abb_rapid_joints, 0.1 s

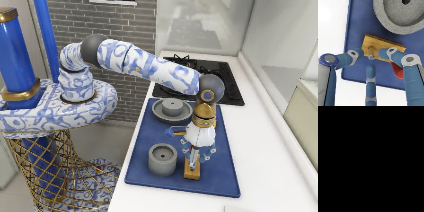R joints -110 -63 -127 57 -47 79 -87, 470 -449 928, 0 0 -100, 50 87 0, 30, tips 0 -23 147, 20 11 147, -20 11 147. Torso joints 528. Base. Camera 259 -889 1429, 16 82 -55, 99 -16 5
MoveAbsJ [-110.3,-63.3,-126.7,56.6,-47.0,78.8,-86.6], vmax, fine, tool0;
g_MoveTo 29.8;
Set_thumb [0.0,-23.0,146.7];
Set_index [19.8,11.5,146.8];
Set_middle [-19.7,11.4,146.9];
Set_torso [527.8];
Set_base [0.0,0.0,0.0];

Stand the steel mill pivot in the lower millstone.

MoveAbsJ [-109.9,-64.0,-126.9,57.9,-47.6,77.3,-86.0], vmax, fine, tool0;
g_MoveTo 20.7;
Set_thumb [0.0,-18.1,146.7];
Set_index [14.8,8.5,146.8];
Set_middle [-14.8,8.4,146.9];
Set_base [0.0,-0.1,0.0];
